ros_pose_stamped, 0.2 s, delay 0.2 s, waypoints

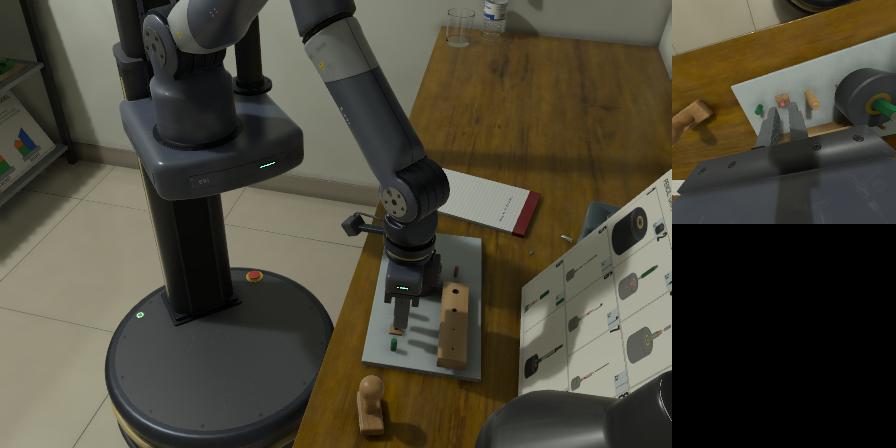R 556 137 45, 0 0 -100, -78 63 0, 16. Base. Camera 1078 -259 716, -69 38 -61, 47 88 1
pose: {position: {x: 0.5559, y: 0.1367, z: 0.0455}, orientation: {x: 0.429, y: -0.903, z: -0.001, w: 0.000}}
gripper: {position: 0.0157}
base: {forward: 0.0000, left: 0.0000, turn_left: 0.000}

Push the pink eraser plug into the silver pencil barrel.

pose: {position: {x: 0.5559, y: 0.1367, z: 0.0295}, orientation: {x: 0.429, y: -0.903, z: 0.002, w: -0.001}}
base: {forward: -0.0008, left: 0.0001, turn_left: 0.000}
